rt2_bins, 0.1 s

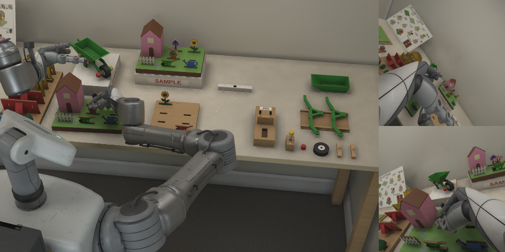R 695 163 69, -4 82 -56, 100 8 4, 0, tips 17 40 134, 18 58 135, 7 49 68, -11 47 60. L 575 131 374, 72 -66 -21, -60 -74 30, 104, tips 9 10 133, 25 -112 135, 6 -113 135, -11 -113 131. Base. Camera -623 -565 1358, 70 20 -69, 27 -96 -1

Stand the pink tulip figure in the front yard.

0 128 128 128 128 128 128 240 128 126 128 128 130 128 128 128 130 128 128 130 128 128 128 128 128 128 0 128 128 128 128 128 128 128 128 128 128 128 128 128 128 128
